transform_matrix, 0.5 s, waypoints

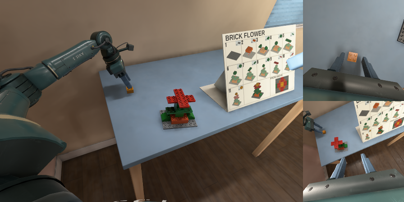R 427 -89 312, 45 38 -81, 63 -77 -1, 46. L 540 400 53, 25 -28 -93, -74 -67 1, 52. Base. Head 29 40. Camera 104 40 412, 67 36 -65, 48 -88 0
right matrix: 0.626 0.635 0.453 0.427 0.510 -0.773 0.378 -0.089 0.590 -0.006 -0.808 0.312; gripper: 0.046
left matrix: 0.625 -0.739 0.251 0.540 -0.682 -0.674 -0.283 0.400 0.379 0.006 -0.925 0.053; gripper: 0.052
base: 0.000 0.000 0.000
head: 0.498 0.706

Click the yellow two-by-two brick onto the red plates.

right matrix: 0.626 0.635 0.453 0.427 0.510 -0.773 0.378 -0.089 0.589 -0.006 -0.808 0.312
left matrix: 0.631 -0.733 0.254 0.542 -0.677 -0.680 -0.281 0.399 0.379 0.005 -0.925 0.024; gripper: 0.045
